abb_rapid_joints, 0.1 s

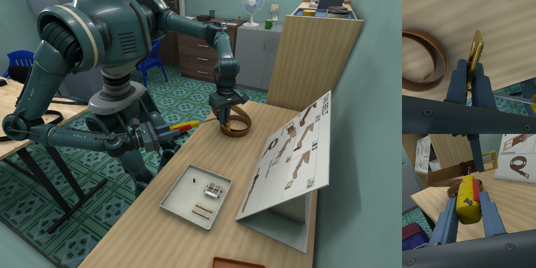R joints -35 31 -2 122 -54 31 -102, 339 -156 121, 67 74 -1, 74 -67 -2, 28. L joints 80 4 -92 71 -99 86 25, 488 -33 120, 0 2 -100, -68 -74 -2, 8. Torso joints 434. Base. Camera 650 -655 568, -30 72 -63, 92 38 -1
T_ROB_R: MoveAbsJ [-35.0,30.9,-1.5,121.6,-54.2,31.3,-102.5], vmax, fine, tool0;
T_ROB_R: g_MoveTo 27.6;
T_ROB_L: MoveAbsJ [80.5,4.2,-91.5,71.5,-98.8,86.0,25.1], vmax, fine, tool0;
T_ROB_L: g_MoveTo 8.3;
Set_torso [434.2];
Set_base [0.0,0.0,0.0];

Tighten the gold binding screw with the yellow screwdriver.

T_ROB_R: MoveAbsJ [-33.8,31.2,-2.8,121.4,-54.6,30.3,-101.3], vmax, fine, tool0;
T_ROB_R: g_MoveTo 0.0;
T_ROB_L: MoveAbsJ [80.5,4.1,-91.5,71.4,-98.7,86.1,25.2], vmax, fine, tool0;
T_ROB_L: g_MoveTo 0.2;
